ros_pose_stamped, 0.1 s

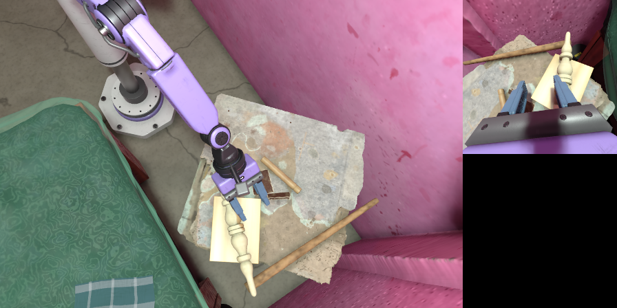R 483 594 796, 48 50 -72, 72 -70 0, 54. Camera 591 559 1639, -25 -4 -97, -21 98 1
pose: {position: {x: 0.4826, y: 0.5942, z: 0.7956}, orientation: {x: -0.856, y: -0.360, z: -0.342, w: 0.146}}
gripper: {position: 0.0542}

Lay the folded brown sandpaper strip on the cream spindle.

pose: {position: {x: 0.4623, y: 0.6121, z: 0.7905}, orientation: {x: -0.826, y: -0.422, z: -0.327, w: 0.181}}
